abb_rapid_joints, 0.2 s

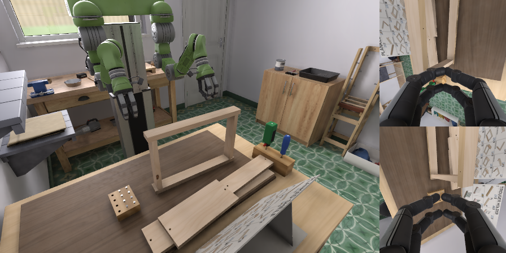R joints 2 -27 90 70 47 -130 50, 540 -217 345, 48 -2 -88, 87 -8 48, 1, tips 18 -12 145, 18 5 145, -18 7 145, -18 -8 144. L joints -4 -13 77 70 49 -134 48, 574 164 343, 48 -3 -88, -87 8 -48, 0, tips 18 8 142, 18 -1 142, -18 -3 142, -18 6 142. Torso joints 795. Base. Camera 1229 -412 700, -70 49 -52, 57 82 -1
T_ROB_R: MoveAbsJ [2.3,-27.1,89.8,69.7,47.2,-130.4,50.0], vmax, fine, tool0;
T_ROB_R: g_MoveTo 1.0;
T_ROB_R: Set_thumb [18.4,-12.1,144.7];
T_ROB_R: Set_index [18.4,4.9,144.7];
T_ROB_R: Set_middle [-18.4,7.4,144.6];
T_ROB_R: Set_ring [-18.4,-8.1,144.3];
T_ROB_L: MoveAbsJ [-3.9,-12.5,76.8,70.1,49.3,-133.9,48.5], vmax, fine, tool0;
T_ROB_L: g_MoveTo 0.0;
T_ROB_L: Set_thumb [18.4,8.4,142.5];
T_ROB_L: Set_index [18.4,-0.9,142.2];
T_ROB_L: Set_middle [-18.4,-3.3,142.0];
T_ROB_L: Set_ring [-18.4,5.9,141.6];
Set_torso [795.3];
Set_base [0.0,0.0,0.0];

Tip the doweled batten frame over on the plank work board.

T_ROB_R: MoveAbsJ [2.2,-26.9,90.0,69.2,47.1,-130.2,49.9], vmax, fine, tool0;
T_ROB_R: g_MoveTo 0.0;
T_ROB_R: Set_thumb [18.4,20.8,121.9];
T_ROB_R: Set_index [18.4,-36.1,106.8];
T_ROB_R: Set_middle [-18.4,-33.7,107.8];
T_ROB_R: Set_ring [-18.4,34.1,107.5];
T_ROB_L: MoveAbsJ [-3.9,-12.3,77.0,69.5,49.2,-133.7,48.4], vmax, fine, tool0;
T_ROB_L: Set_thumb [18.4,-13.6,128.0];
T_ROB_L: Set_index [18.4,29.5,117.3];
T_ROB_L: Set_middle [-18.4,27.6,117.6];
T_ROB_L: Set_ring [-18.4,-25.0,118.7];
Set_torso [769.5];
